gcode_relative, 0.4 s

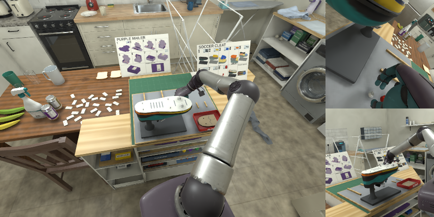R 601 -185 55, 0 0 -100, 21 98 0, 30, tips 15 24 124, 24 69 125, 6 69 125, -10 40 66, -22 39 60. Base. Camera 17 127 770, 62 -20 -76, -31 -95 0

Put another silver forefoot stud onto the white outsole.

G91 G1 X-1.7 Y1.5 Z-22.3 A0.0 B0.0 C0.0 S26.7
M100 (thumb) 1.5 -0.3 -0.1
M100 (index) -0.1 0.4 0.0
M100 (middle) 0.0 -1.2 -0.1
M100 (little) 0.8 0.1 0.0
